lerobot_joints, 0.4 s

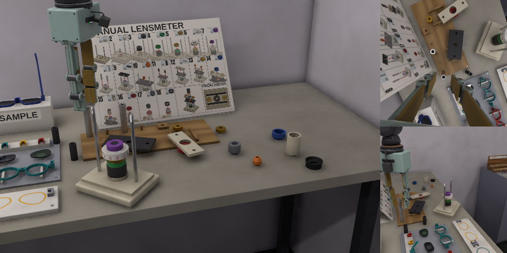R joints -39 50 83 0 47 -83, 727 566 122, 0 0 -100, -84 -54 0, 50. Torso joints 203. Base. Camera 194 -435 547, 61 67 -42, 74 -67 -1
{"j1.pos": -39.1, "j2.pos": 50.2, "j3.pos": 83.4, "j4.pos": -0.1, "j5.pos": 46.6, "j6.pos": -83.3, "grip.pos": 28, "t1.pos": 202.7, "forward.pos": 0.0, "left.pos": 0.0, "turn_left.pos": 0.0}

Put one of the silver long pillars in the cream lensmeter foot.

{"j1.pos": -39.2, "j2.pos": 51.7, "j3.pos": 84.0, "j4.pos": -0.1, "j5.pos": 44.4, "j6.pos": -83.3, "grip.pos": 20, "t1.pos": 202.6, "forward.pos": 0.0, "left.pos": 0.1, "turn_left.pos": 0.0}
